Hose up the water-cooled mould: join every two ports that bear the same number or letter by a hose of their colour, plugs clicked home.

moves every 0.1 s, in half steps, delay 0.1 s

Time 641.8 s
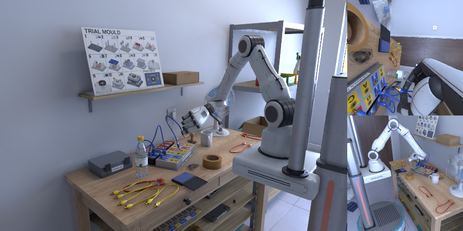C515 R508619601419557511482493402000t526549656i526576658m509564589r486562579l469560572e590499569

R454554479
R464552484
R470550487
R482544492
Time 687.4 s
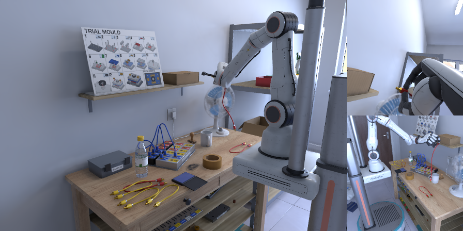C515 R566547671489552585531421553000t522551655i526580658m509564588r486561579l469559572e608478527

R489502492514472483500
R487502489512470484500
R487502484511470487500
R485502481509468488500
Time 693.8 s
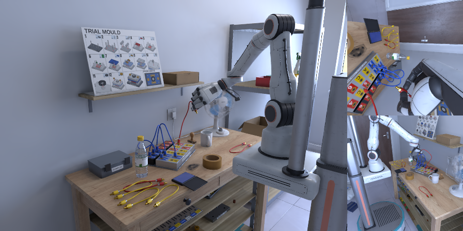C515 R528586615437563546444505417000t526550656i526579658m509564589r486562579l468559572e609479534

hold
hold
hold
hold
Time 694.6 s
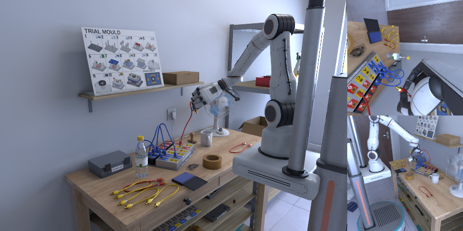C515 R528586615437563546444505417000t526550656i526579658m509564589r486562579l468559572e609479534

hold
hold
hold
hold
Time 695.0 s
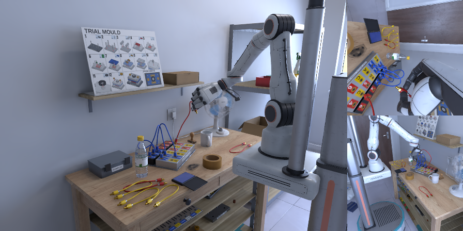C515 R528586615437563546444505417000t526550656i526579658m509564589r486562579l468559572e609479534

hold
hold
hold
hold
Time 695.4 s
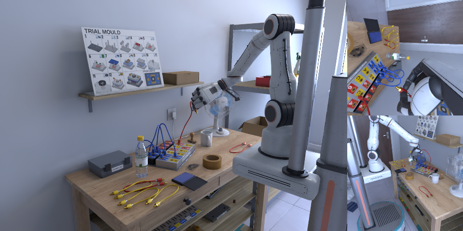C515 R528586615437563546444505417000t526550656i526579658m509564589r486562579l468559572e609479534

hold
hold
hold
hold
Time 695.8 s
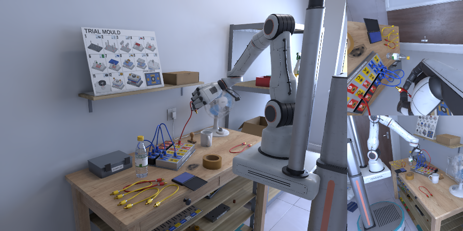C515 R528586615437563546444505417000t526550656i526579658m509564589r486562579l468559572e609479534

hold
hold
hold
hold
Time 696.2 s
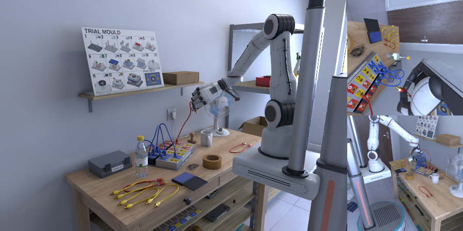C515 R528586615437563546444505417000t526550656i526579658m509564589r486562579l468559572e609479534

hold
hold
hold
hold
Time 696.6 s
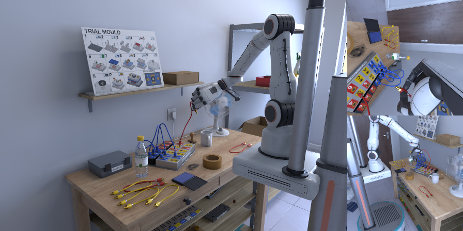C515 R528586615437563546444505417000t526550656i526579658m509564589r486562579l468559572e609479534

hold
Rt502519488i503486493
hold
hold
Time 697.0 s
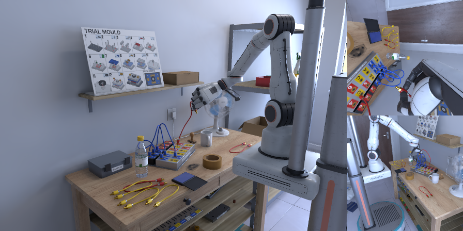C515 R528586615437563546444505417000t526550656i526579658m509564589r486562579l468559572e609479534

hold
hold
hold
hold
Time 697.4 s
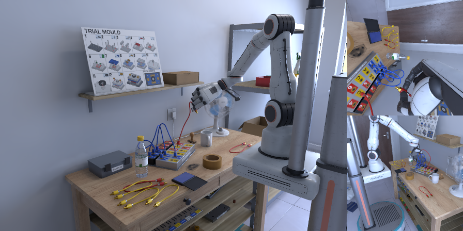C515 R528586615437563546444505417000t526551655i527579658m509564589r486562579l468559572e609479534

hold
hold
hold
hold
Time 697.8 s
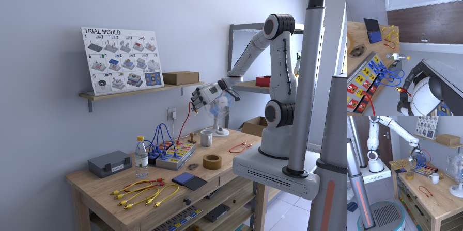C515 R528586615437563546444505417000t526551655i527579658m509564589r486562579l468559572e609479534

hold
hold
hold
hold
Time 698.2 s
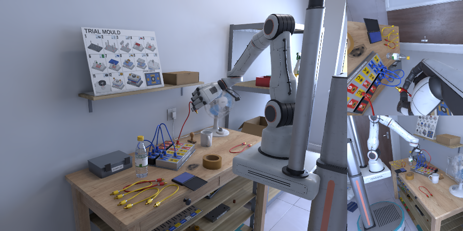C515 R528586615437563546444505417000t526551655i527579658m509564589r486562579l468559572e609479534

hold
hold
hold
R501480497
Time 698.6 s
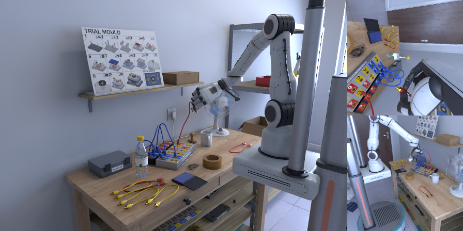C515 R528586615437563546444505417000t526551655i527579658m509564589r486562579l468559572e609479534

R502462495
R501452486t502520488i502485492
R504454477t502519489i501486493
R503458469t502522487i501483491
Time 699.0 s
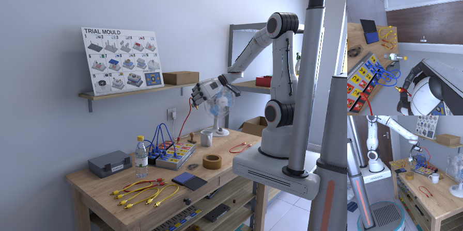C515 R528578613437563546444505417000t526551655i528579658m509564589r486562579l468559572e610478530

R504468461t503525485i503480489
R504480461t504528483i505477487
R504488466t505530480i506475484
R501494481t505533478i506472482
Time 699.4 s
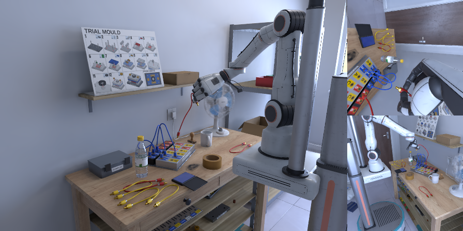C515 R528572605438563546444505417000t525551655i526579658m509564589r486562579l468559572e613477519

Rt505534477i507471481
hold
hold
hold
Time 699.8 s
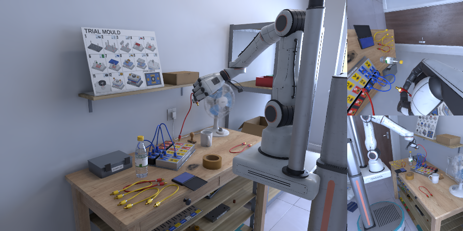C515 R528572604438563546444505417000t526551656i526579658m509564589r486562579l468559572e614477517

hold
hold
hold
hold
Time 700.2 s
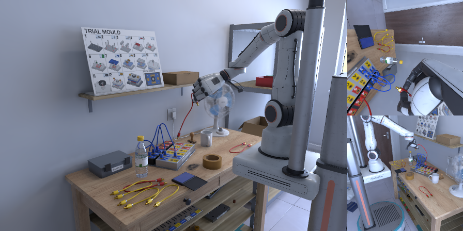C515 R528572604437563546444505417000t526551656i526579658m509564589r486562579l468559572e614477517

hold
hold
hold
hold
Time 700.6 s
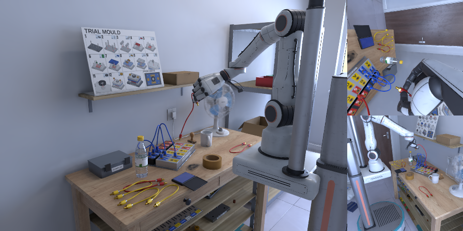C515 R528572604437563546444505417000t526551656i526579658m509564589r486562579l468559572e614477517

hold
hold
hold
hold
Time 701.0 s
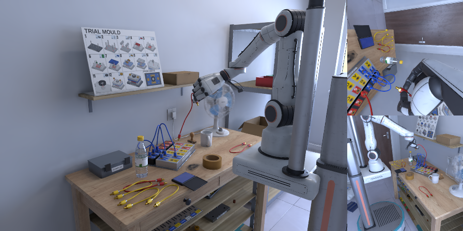C515 R528572604437563546444505417000t526551656i526579658m509564589r486562579l468559572e614477517

hold
hold
hold
hold
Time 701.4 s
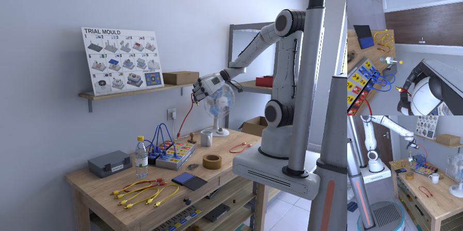C515 R528572604437563546444505417000t526551656i526579658m509564589r486562579l468559572e614477517

hold
hold
hold
hold
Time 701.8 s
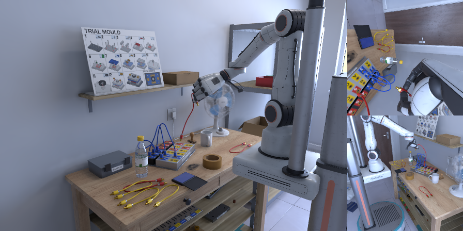C515 R528572604437563546444505417000t526551656i526579658m509564589r486562579l468559572e614477517

hold
hold
hold
hold
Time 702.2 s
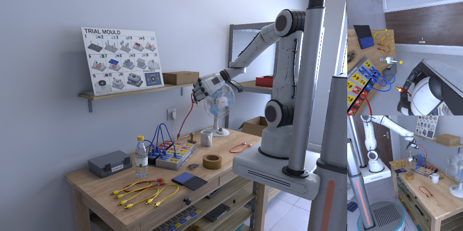C515 R528572604437563546444505417000t526551656i526579658m509564589r486562579l468559572e614477517

hold
hold
hold
hold
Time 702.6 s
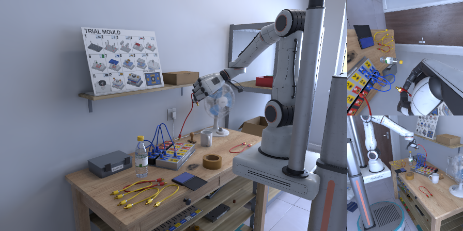C515 R528572604437563546444505417000t526551656i526579658m509564589r486562579l468559572e614477517

hold
hold
hold
hold
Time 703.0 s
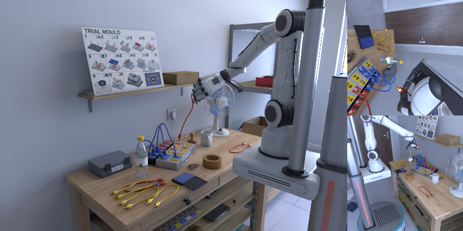C515 R528572604437563546444505417000t526551656i526579658m509564589r486562579l468559572e614477517

hold
hold
hold
hold
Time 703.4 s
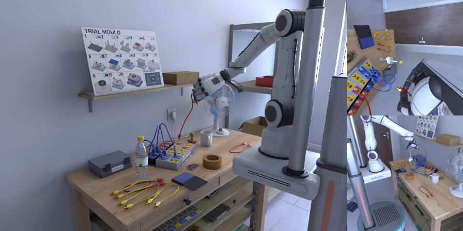C515 R528572604437563546444505417000t526551656i526579658m509564589r486562579l468559572e614477517

hold
hold
hold
hold
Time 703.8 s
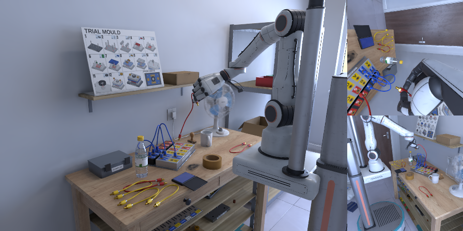C515 R528572604437563546444505417000t526551656i526579658m509564589r486562579l468559572e614477517

hold
hold
hold
hold
hold
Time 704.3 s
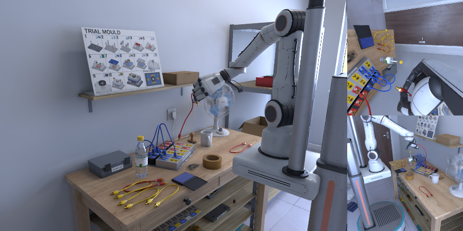C515 R528572604437563546444505417000t526551656i526579658m509564589r486562579l468559572e614477517

hold
hold
hold
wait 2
R501514493
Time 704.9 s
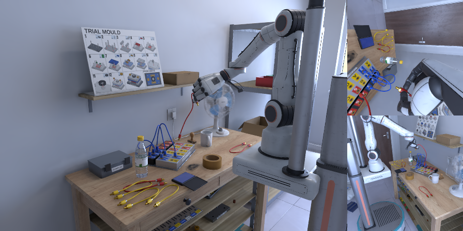C515 R528572604437563546444505417000t526551656i526579658m509564589r486562579l468559572e614477517

R496530484
R492544473
R491550466
R493560479
